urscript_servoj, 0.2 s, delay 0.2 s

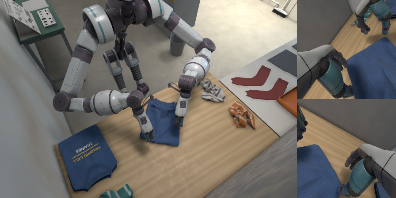R joints 55 50 -42 122 30 -90 63, 650 -242 919, -4 2 -100, 97 -24 -4, 62, tips 22 17 153, 30 99 155, 6 99 155. L joints 77 33 -64 108 50 -72 24, 685 -21 928, -3 3 -100, -75 66 4, 62, tips 21 -17 153, 30 -99 154, 6 -99 154. Torso joints 491. Base. Camera 1043 -495 1971, -46 32 -83, 57 82 0
servoj([0.9617, 0.8726, -0.7269, 2.1319, 0.5214, -1.5783, 1.0923]) # right
rq_move(122) # right
set_thumb([0.022, 0.017, 0.153]) # right
set_index([0.030, 0.099, 0.155]) # right
set_middle([0.006, 0.099, 0.155]) # right
servoj([1.3365, 0.5749, -1.1120, 1.8837, 0.8677, -1.2484, 0.4209]) # left
rq_move(122) # left
set_thumb([0.021, -0.017, 0.153]) # left
set_index([0.030, -0.099, 0.154]) # left
set_middle([0.006, -0.099, 0.154]) # left
set_torso([0.491])
set_base([0.000, 0.000, 0.0000])

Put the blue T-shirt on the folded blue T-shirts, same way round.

servoj([0.9515, 0.8080, -0.7205, 2.1235, 0.4497, -1.7490, 1.2750]) # right
rq_move(121) # right
set_thumb([0.022, 0.016, 0.153]) # right
servoj([1.3716, 0.5166, -1.1248, 1.7619, 0.9491, -1.2200, 0.2706]) # left
set_index([0.030, -0.099, 0.155]) # left
set_middle([0.006, -0.100, 0.155]) # left
